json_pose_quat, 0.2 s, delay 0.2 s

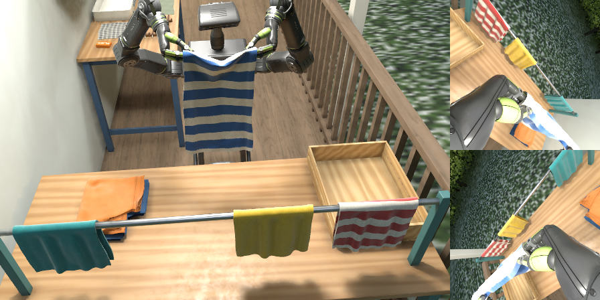R 512 -110 1464, 34 90 -28, 69 -44 -57, 0, tips 15 40 126, 21 53 126, 5 50 127, -13 47 122, -27 49 109. L 512 94 1460, 35 -89 -29, -68 -46 58, 0, tips 14 -40 125, 21 -52 126, 3 -49 127, -13 -47 122, -28 -49 109. Base. Camera 1754 -48 2119, -75 3 -66, 6 100 -3
{"right": {"position": [0.512, -0.110, 1.464], "rotation": [0.477, -0.769, -0.224, -0.361], "gripper": 0.000, "thumb": [0.015, 0.040, 0.126], "index": [0.021, 0.053, 0.126], "middle": [0.005, 0.050, 0.127], "ring": [-0.013, 0.047, 0.122], "little": [-0.027, 0.049, 0.109]}, "left": {"position": [0.512, 0.094, 1.460], "rotation": [0.475, 0.773, -0.216, 0.361], "gripper": 0.000, "thumb": [0.014, -0.040, 0.125], "index": [0.021, -0.052, 0.126], "middle": [0.003, -0.049, 0.127], "ring": [-0.013, -0.047, 0.122], "little": [-0.028, -0.049, 0.109]}, "base": [0.000, 0.000, 0.000]}

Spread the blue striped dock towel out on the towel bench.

{"right": {"position": [0.517, -0.111, 1.460], "thumb": [0.021, 0.083, 0.102], "index": [0.018, 0.030, 0.115], "middle": [0.005, 0.036, 0.119], "little": [-0.028, 0.049, 0.109]}, "left": {"position": [0.517, 0.093, 1.457], "thumb": [0.020, -0.080, 0.102], "index": [0.019, -0.029, 0.114], "middle": [0.005, -0.035, 0.119], "ring": [-0.013, -0.047, 0.121]}}
